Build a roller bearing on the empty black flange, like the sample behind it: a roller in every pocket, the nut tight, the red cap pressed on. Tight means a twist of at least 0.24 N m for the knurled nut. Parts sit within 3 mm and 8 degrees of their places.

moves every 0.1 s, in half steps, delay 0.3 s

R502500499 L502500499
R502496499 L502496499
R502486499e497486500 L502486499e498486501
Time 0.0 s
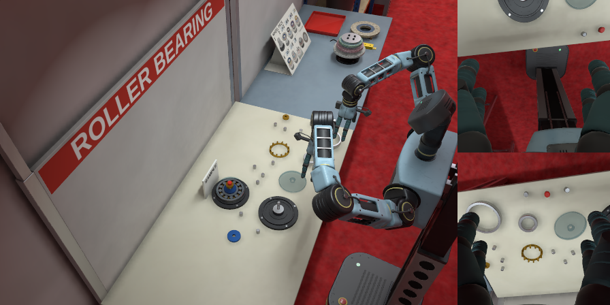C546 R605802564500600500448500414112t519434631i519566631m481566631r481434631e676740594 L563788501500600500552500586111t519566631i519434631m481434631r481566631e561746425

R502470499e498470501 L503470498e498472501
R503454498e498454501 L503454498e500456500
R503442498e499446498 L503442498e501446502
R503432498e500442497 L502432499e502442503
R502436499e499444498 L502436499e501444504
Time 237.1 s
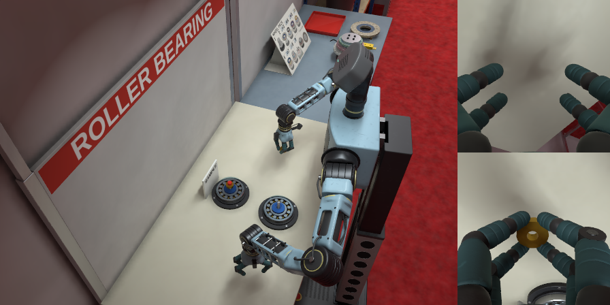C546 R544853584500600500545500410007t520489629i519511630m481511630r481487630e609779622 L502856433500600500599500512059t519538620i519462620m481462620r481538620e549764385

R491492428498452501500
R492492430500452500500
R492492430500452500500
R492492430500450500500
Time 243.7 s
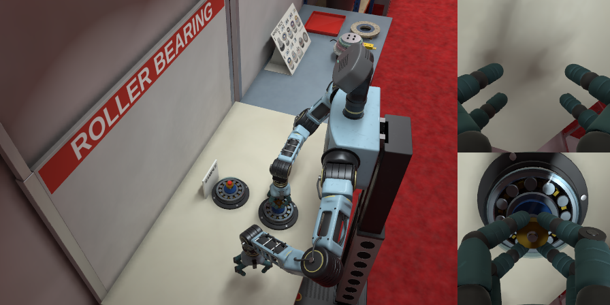C546 R533857509500600500600500495007t520489629i519511630m481511630r481487630e569806577 L502856433500600500599500512059t519538620i519462620m481462620r481538620e549764385

R503502503502640501500
R503502503502640499500
R503502505500640500500
R503502505500640500500
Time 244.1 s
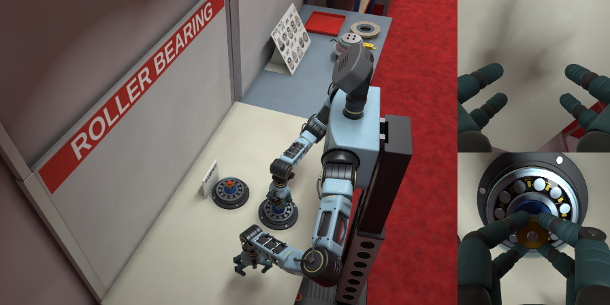C546 R533857509500600500566500424007t520489629i519511630m481511630r481487630e578811570 L502856433500600500599500512059t519538620i519462620m481462620r481538620e549764385

R503502505500640500500
R503502505502642499500
R505502505502642499500
R505504505502640499500
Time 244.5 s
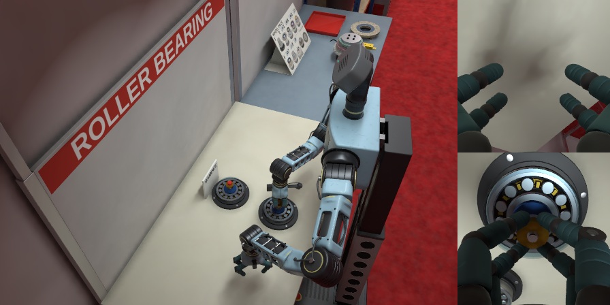C546 R533857509500600500490500400007t520489629i519511630m481511630r481487630e587814562 L502856433500600500599500512059t519538620i519462620m481462620r481538620e549764385

R505504505500640500500e531496461
R505502505500640500500e516498481
R507502504500640500500e505500497
R507502504500640500500e502500501
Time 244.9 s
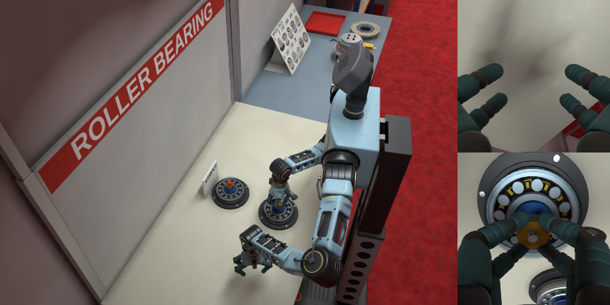C546 R533857509500600500421500439007t520489629i519511630m481511630r481487630e595814551 L502856432500600500599500512059t519538620i519462620m481462620r481538620e549764385

R507502504500640500500e501500502
R507502502500640500500e502500499
R507502502500640500500e502500499
R507502502500640500500e502500499
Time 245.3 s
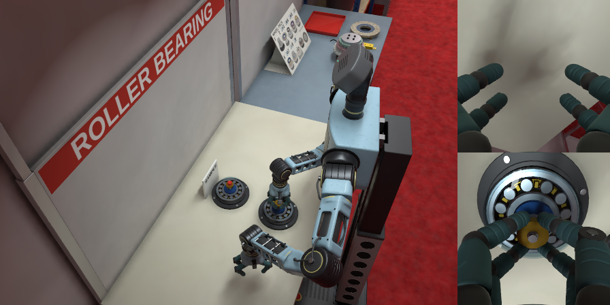C546 R533857509500600500400500506007t520489629i519511630m481511630r481487630e597814549 L502856433500600500599500512059t519538620i519462620m481462620r481538620e549764385

R507502502501640502500e502500499
R507502502501640502500e502500499
R506502500501640502500e501500502
R506502500498640501500e501500502
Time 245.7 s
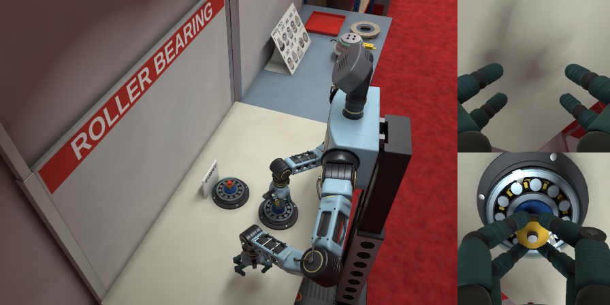C546 R533857509500600500444500583007t520489629i519511630m481511630r481487630e597814549 L502856433500600500599500512059t519538620i519462620m481462620r481538620e549764385

R504502501498640501500e500500500
R504502501500632500500e498500501
R504502501500594500500
R504502501500552500500e497500503
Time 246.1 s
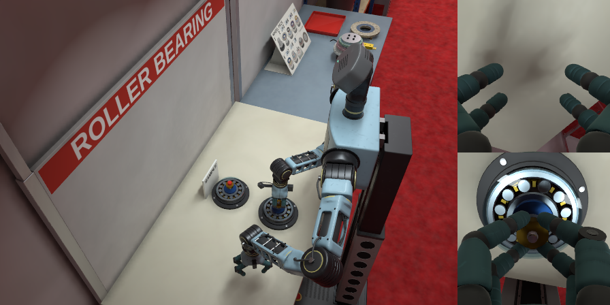C546 R533857509500600501521499598007t520489629i519511630m481511630r481487630e598814549 L502856433500600500599500512059t519538620i519462620m481462620r481538620e549764385

hold
hold
hold
hold
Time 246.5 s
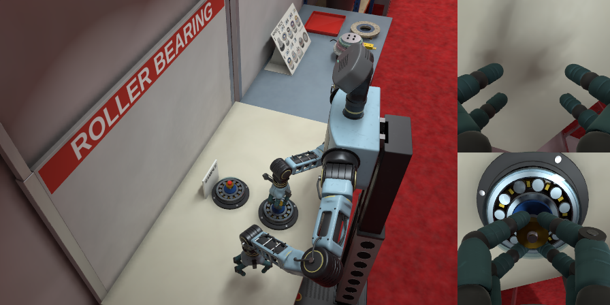C546 R533857509500600500572500569006t520489629i519511630m481511630r481487630e598814549 L502856433500600500599500512059t519538620i519462620m481462620r481538620e549764385

R502498501
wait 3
R502502501500494500500t499509496i500482491m500483491r500519491
R502504501501486502500t499502499i500492496m500492496r500510496e503500497
R502504501501468502500t499493502i500505500m500506500r500497500
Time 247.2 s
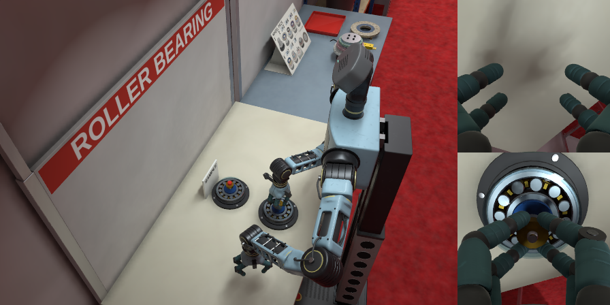C546 R533857509500600500574500567007t520489629i519511630m481511630r481487630e597814549 L502856433500600500599500512059t519538620i519462620m481462620r481538620e549764385

R502502501501448502500t499489502i500511501m500512501r500491501
R502502501500416500500t499488502i500512501m500513501r500490501
R502502501500390500500t498490502i500511502m500512502r500490501
R502500501500372500500t499497501i500505501m500505501r500495501e450500561
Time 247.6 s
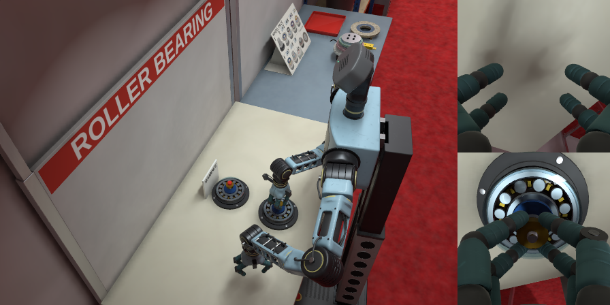C546 R533857509500600500566500575012t520486629i519513630m481513630r481485630e597814550 L502856433500600500599500512059t519538620i519462620m481462620r481538620e549764385

R502500501499366498500t499500500i500501500m500501500r500499500
R501500504499364498500i500499500m500499500
R503500503499364498500
R503498503499364498500t500501500m500499500e444484554
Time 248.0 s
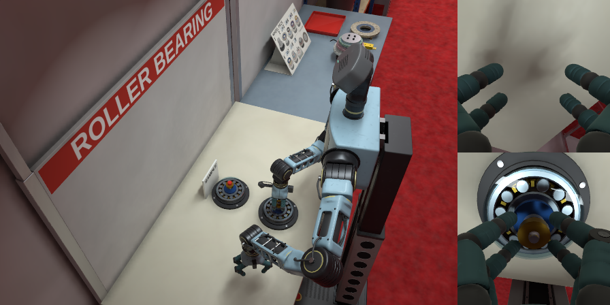C546 R533858509499600501509499600033t519475632i519524631m481525631r481476631e592814557 L502856433500600500599500512059t519538620i519462620m481462620r481538620e549764385

R502498501499364498500
R502500501499364498500
R502500501499364498500
R503500503499364498500
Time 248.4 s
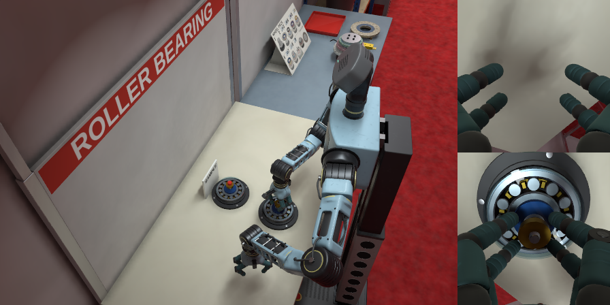C546 R533858509499600501435499576031t519477631i519523631m481524631r481476631e583813566 L502856433500600500599500512059t519538620i519462620m481462620r481538620e549764385

R501498504499364498500
R502498501499364498500e443464534
R502498501499364498500
R501500502499364498500
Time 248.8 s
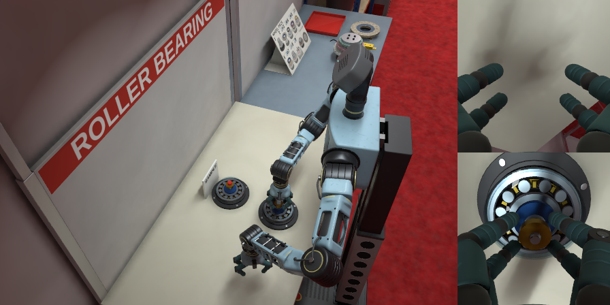C546 R533858509499600501400499506030t519477631i519523631m481523631r481476631e574809573 L502856433500600500599500512059t519538620i519462620m481462620r481538620e549764385

R501500502499364498500
R502500501499364498500
R502498501499364498500
R502498501501364498500
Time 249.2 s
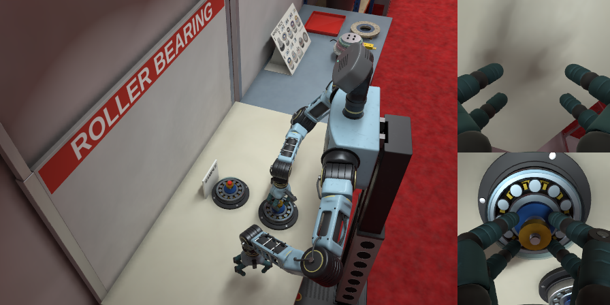C546 R533858509499600501427500432030t519477631i519523631m481523631r481476631e565803579 L502856433500600500599500512059t519538620i519462620m481462620r481538620e549764385

R502498501501364498500
R502498501499364498500
R502498501499364498500
R502498501499364498500
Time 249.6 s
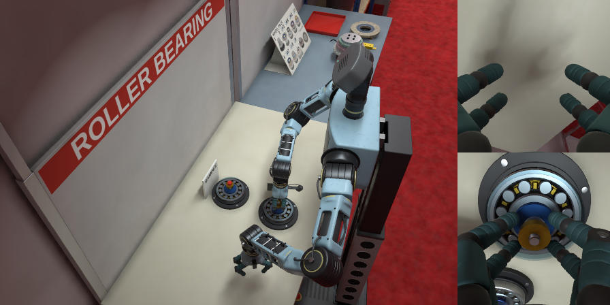C546 R533858509500600501498501400030t519477631i519523631m481523631r481476631e557797581 L502856433500600500599500512059t519538620i519462620m481462620r481538620e549764385

R502500501500364500500
R502500501500364500500
R502500501500364500500
R502498501502364499500
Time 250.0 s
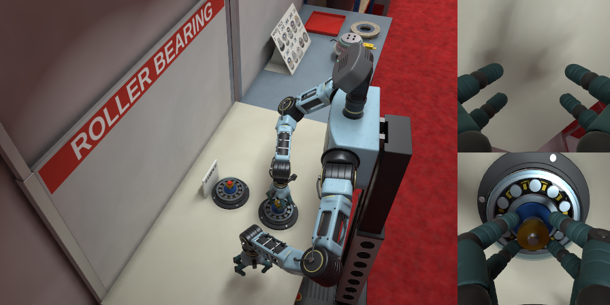C546 R533858509500600500563500422030t519477631i519523631m481523631r481476631e551790582 L502856433500600500599500512059t519538620i519462620m481462620r481538620e549764385

R502498501502364499500
R503498503501364498500
R502498501499364498500
R501500502499364498500
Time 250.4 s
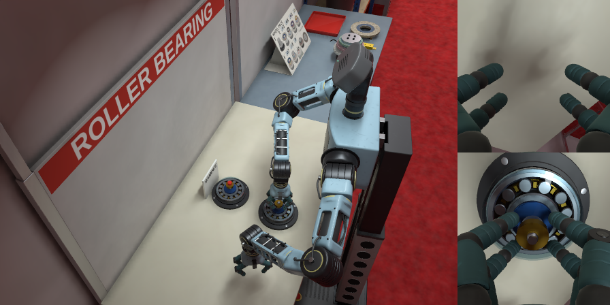C546 R533858509500600501600500501030t519477631i519523631m481523631r481476631e546783582 L502856433500600500599500512059t519538620i519462620m481462620r481538620e549764385

R501500502500370500500e476458486
R502498501500408500500
R502498501500450500500
hold
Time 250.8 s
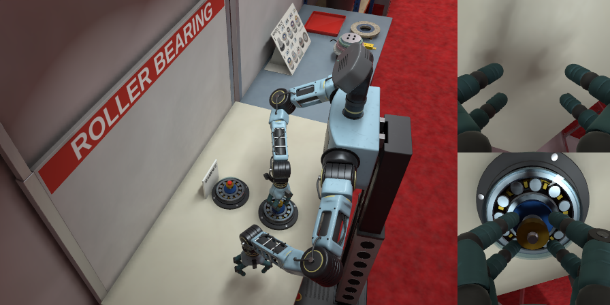C546 R533858509500600501569499573030t519477631i519523631m481523631r481476631e541777580 L502856433500600500599500512059t519538620i519462620m481462620r481538620e549764385

hold
hold
hold
R502500501500508500500t500505500i500495500m500495500r500505500
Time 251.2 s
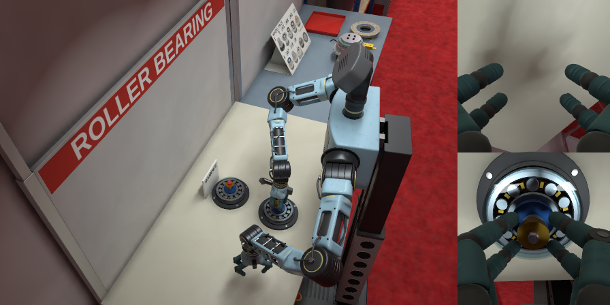C546 R533858509500600501543499590030t519477631i519523631m481523631r481476631e539773579 L502856433500600500599500512059t519538620i519462620m481462620r481538620e549764385

R502500501500516500500
R502498501500528500500t500506500i500494500m500495500r500505500
R502498501500542500500t500506500i500494500m500495500r500505500
R502498501498564501500t500506500i500495500m500495500r500505500
R503500503499584502500t500500499i500494500m500495500r500505500
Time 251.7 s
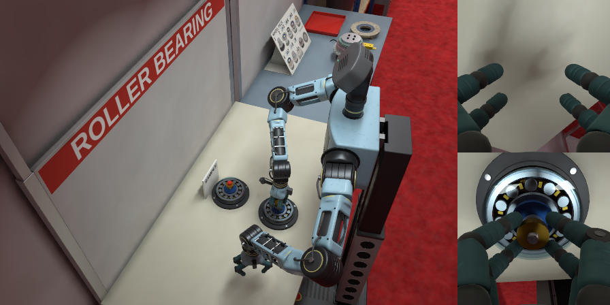C546 R533858509500600501548499588022t519481631i519520631m481520631r481480631e539773579 L502856433500600500599500512059t519538620i519462620m481462620r481538620e549764385

R503500503501604502500t500499499i500499500m500498500r500505500
R504500501500620500500t500506498i500495498m500495498r500505498
R502500501500628500500t500513496i500488495m500487495r500513495
R503502503500632500500t500518493i500480490m500479490r500521490
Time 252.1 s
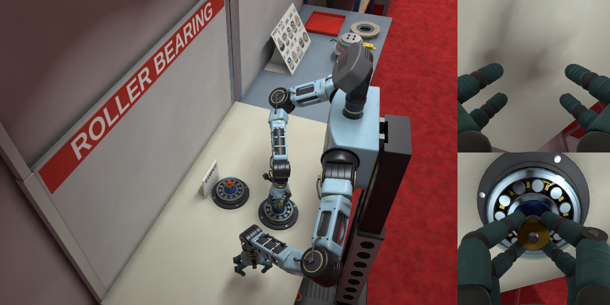C546 R533858509500600500578500563016t519483632i519515632m481516631r481484632e541776580 L502856433500600500599500512059t519538620i519462620m481462620r481538620e549764385

R503500503501632502500t500516493i500478489m500478489r500522489
R503500503501632502500
R503498503501632502500
R503498503500634500500i500480490
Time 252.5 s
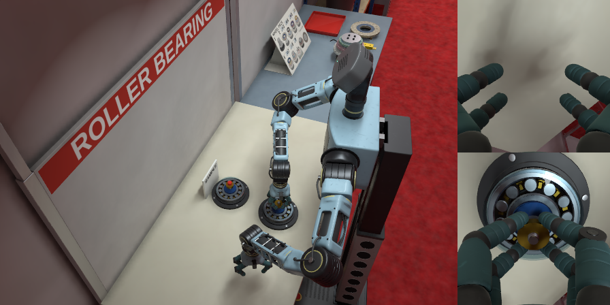C546 R533858509500600500600500494008t519488630i519512630m481514631r481487631e545782582 L502856433500600500599500512059t519538620i519462620m481462620r481538620e549764385

R503498503500634500500
R503498503500634500500
R503498503501632502500e532536496
R505498503501632502500
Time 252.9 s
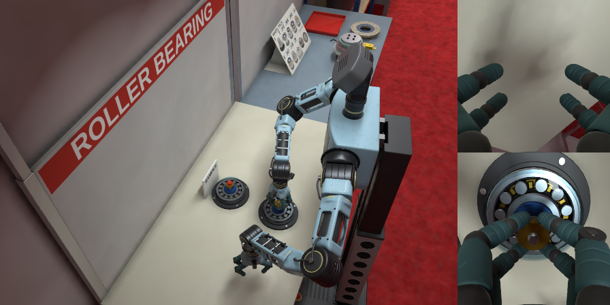C546 R533858509500600500567500425007t520489629i519512630m481513630r481487630e550789582 L502856432500600500599500512059t519538620i519462620m481462620r481538620e549764385

R505498503501632502500
R503498503501632502500
R505498503501632502500
R505498503501634502500
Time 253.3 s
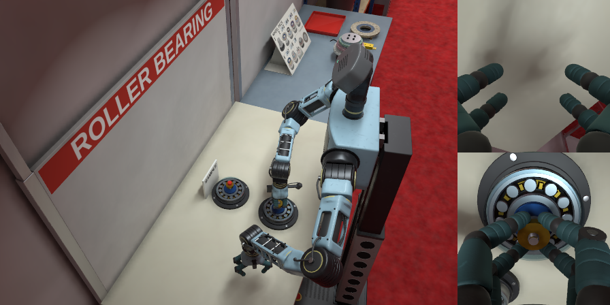C546 R533858509500600501495501400007t520489629i519512630m481513630r481487630e556795582 L502856432500600500599500512059t519538620i519462620m481462620r481538620e549764385

R505498503498634501500
R505498503498634501500e544532480
R505498503501632502500
R505498503501632502500
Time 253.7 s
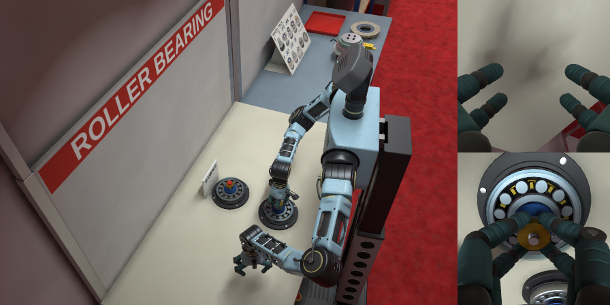C546 R533858509500600501433501426007t520490629i519512630m481513630r481487630e563802579 L502856433500600500599500512059t519538620i519462620m481462620r481538620e549764385

R505498503501632502500
R505498503501632502500
R505498503500632500500e550524462
R505498503500632500500
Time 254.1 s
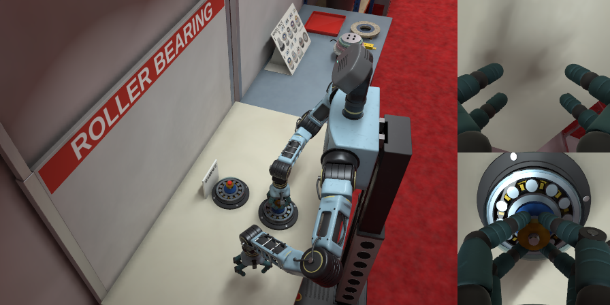C546 R533858509500600500400500504007t520490629i519512630m481513630r481488630e571807575 L502856432500600500599500512059t519538620i519462620m481462620r481538620e549764385

R505498503501634502500
R505498503501634502500
R505498503501632502500e548512448
R505498503501632502500
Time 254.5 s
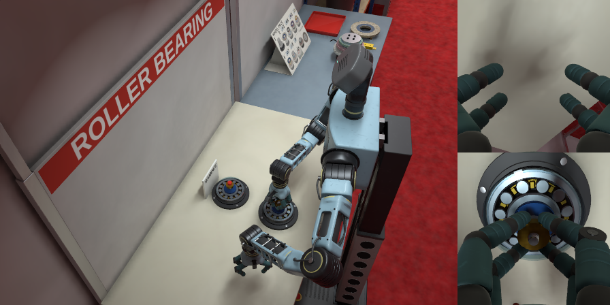C546 R533858509501600500432500573007t520489629i519512630m481513630r481487630e580812569 L502856433500600500599500512059t519538620i519462620m481462620r481538620e549764385

R505498503501632502500
R504498501501626502500
R505498503502590499500
R505498503502548499500
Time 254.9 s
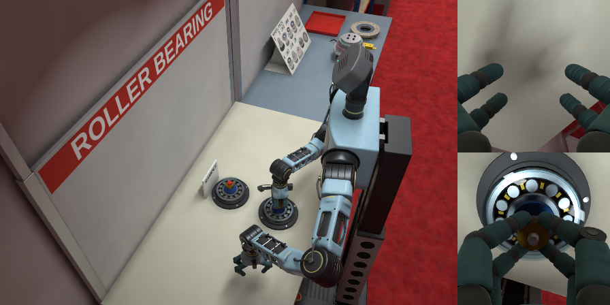C546 R533858509500600500503500600007t520489629i519512630m481512630r481487630e589814561 L502856433500600500599500512059t519538620i519462620m481462620r481538620e549764385

hold
hold
hold
hold
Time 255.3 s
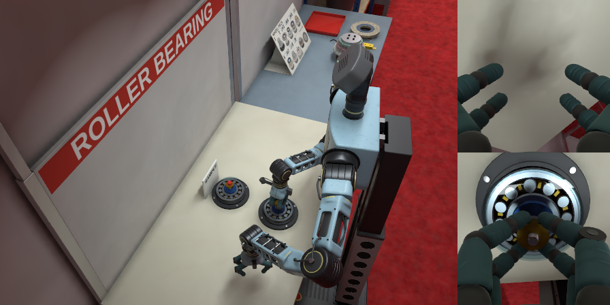C546 R533858509500600500549499587006t520489629i519512630m481512630r481487630e595814553 L502856432500600500599500512059t519538620i519462620m481462620r481538620e549764385

R502498501500500500500
hold
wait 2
R502498501500492500500t499511496i500482491m500483492r500519491
R502498501498484501500t499503498i500491495m500492496r500510495
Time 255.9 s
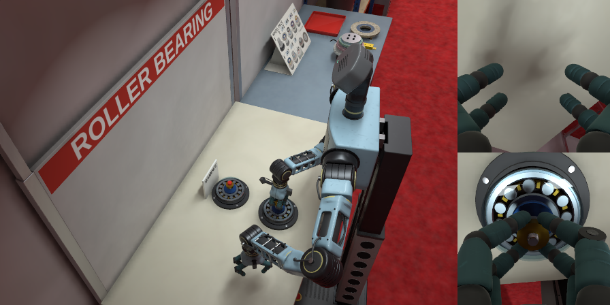C546 R533858509500600501551499586006t520489629i519512630m481512630r481487630e595814552 L502856433500600500599500512059t519538620i519462620m481462620r481538620e549764385

R502498501498466501500t499493501i500504500m500504500r500497500
R502498501500444500500t499488502i500511501m500511502r500491501
R502498501500414500500t499488501i500512501m500511501r500491500
R502498501500388500500t499490501i500511501m500510501r500491500e456498551
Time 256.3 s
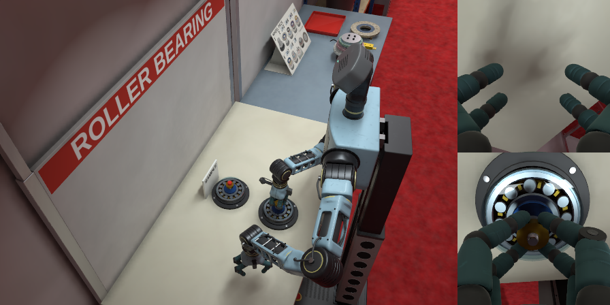C546 R533858509500600500547499588008t520488630i519512630m481513630r481486630e595814553 L502856433500600500599500512059t519538620i519462620m481462620r481538620e549764385

R502498501500370500500t499497500i500505500m500504500r500496500
R502500501500364500500t499500500i500501500m500501500r500499500
R501500502499362498500t500502500i500499500m500499500
R502500501499360498500e442482553
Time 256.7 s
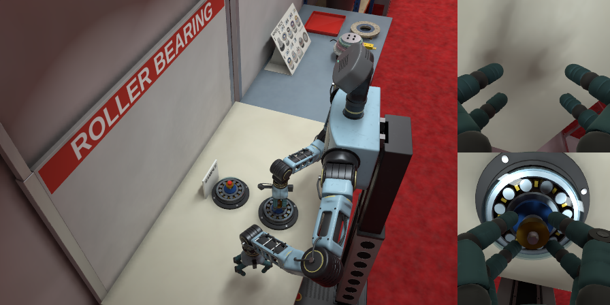C546 R533858509500600501497499600033t519475631i519524631m481523631r481476631e591814558 L502856433500600500599500512059t519538620i519462620m481462620r481538620e549764385

R502498501498360499500t500501500i500499500
R502498501498360499500
R501498502499360498500
R501498502499360498500
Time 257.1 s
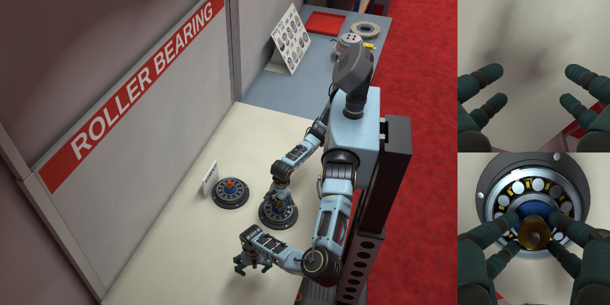C546 R533858509499600501425498567031t519477631i519524631m481523631r481476631e582812567 L502856433500600500599500512059t519538620i519462620m481462620r481538620e549764385

R501498502499362498500e443466534
R502500501499362498500
R502500501499362498500
R502498501499362498500
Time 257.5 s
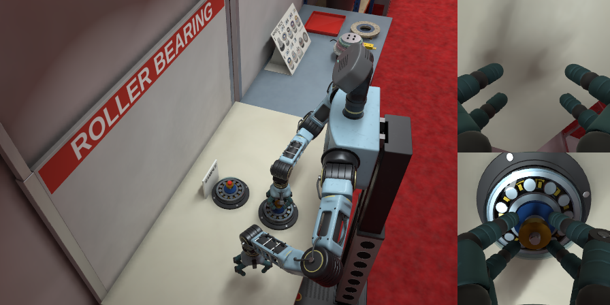C546 R533858509499600501400499491030t519477631i519523631m481523631r481476631e573808574 L502856433500600500599500512059t519538620i519462620m481462620r481538620e549764385

R502498501499362498500
R502498501501362498500
R502500501501360498500
R501498502501360498500
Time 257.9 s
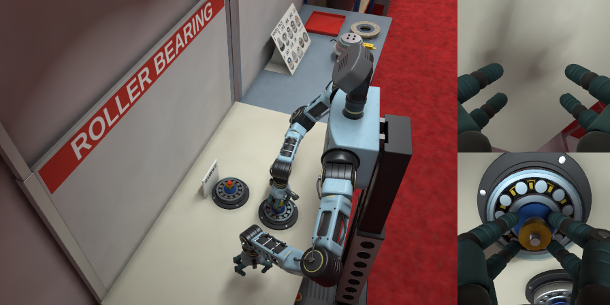C546 R533858509499600500438500421030t519477631i519523631m481523631r481476631e564802579 L502856433500600500599500512059t519538620i519462620m481462620r481538620e549764385

R501498502499362498500
R502498501499362498500e456454506
R502500501499362498500
R502500501500362500500
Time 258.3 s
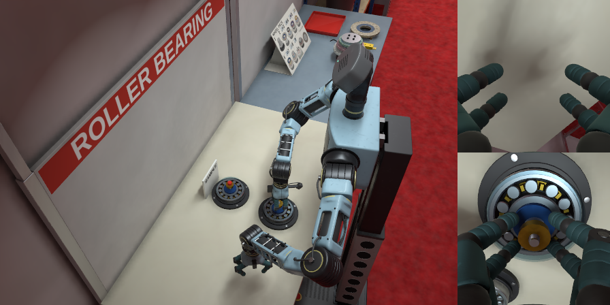C546 R533858509500600501516501401030t519477631i519523631m481523631r481476631e556796581 L502856433500600500599500512059t519538620i519462620m481462620r481538620e549764385

R502498501500362500500
R502498501500362500500
R502498501499360498500
R501498502501360498500
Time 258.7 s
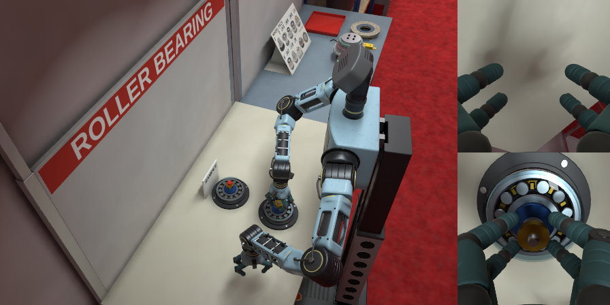C546 R533858509500600500583501443030t519477631i519523631m481523631r481476631e549788582 L502856433500600500599500512059t519538620i519462620m481462620r481538620e549764385

R501498502502362499500
R501498502500362500500
R502498501500362500500
R502500501500368500500
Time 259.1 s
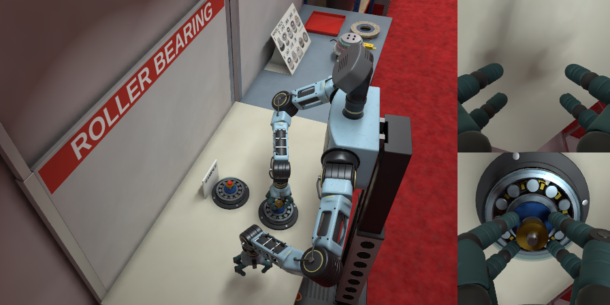C546 R533858509500600501598500522030t519477631i519523631m481523631r481476631e544781582 L502856433500600500599500512059t519538620i519462620m481462620r481538620e549764385

R502500501500406500500
hold
R502498501
R503498503500496500500
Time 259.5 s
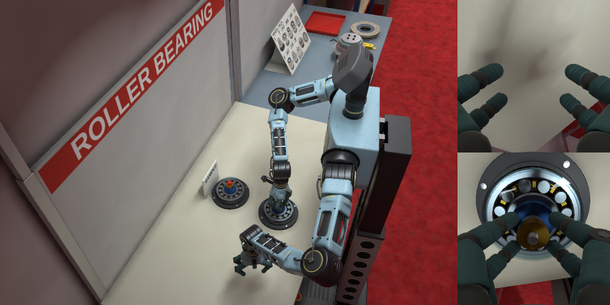C546 R533858509500600501553500585030t519477631i519523631m481523631r481476631e540775580 L502856433500600500599500512059t519538620i519462620m481462620r481538620e549764385

hold
hold
R502500501500506500500t500505500i500495500m500495500r500504500
R502500501500514500500
R502500501500528500500t500505500m500495500r500504500
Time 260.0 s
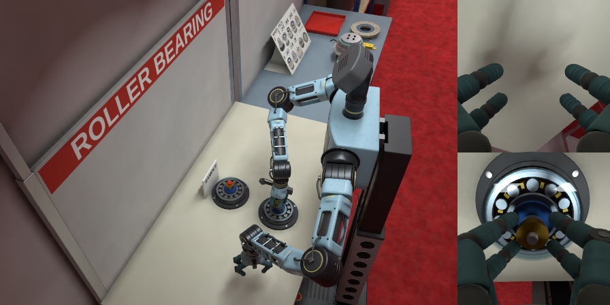C546 R533858509500600501541500591030t519477631i519523631m481523631r481476631e539773579 L502856433500600500599500512059t519538620i519462620m481462620r481538620e549764385

R502498501500542500500i500495500m500495500r500504500
R502498501500564500500t500499500i500496500m500495500r500504500
R502500501500584500500t500499500i500496500m500495500r500504500
R502500501501606502500i500496500m500495500r500504500
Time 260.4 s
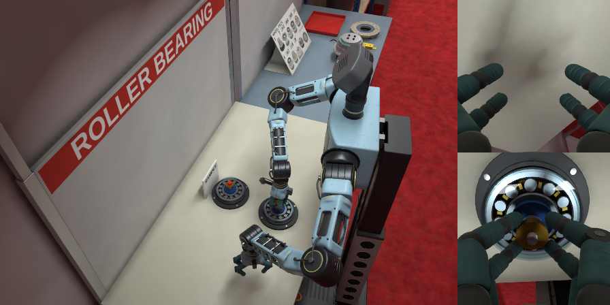C546 R533858509500600501548499588022t519481631i519519631m481519631r481480631e539774579 L502856433500600500599500512059t519538620i519462620m481462620r481538620e549764385

R502500501499620502500i500496500m500495500r500499500
R501500502501628502500t500503499i500497499m500496498r500503499
R501500502500632500500t500509497i500489495m500488494r500512495
R501500502500632500500t500514495i500481491m500480490r500520492
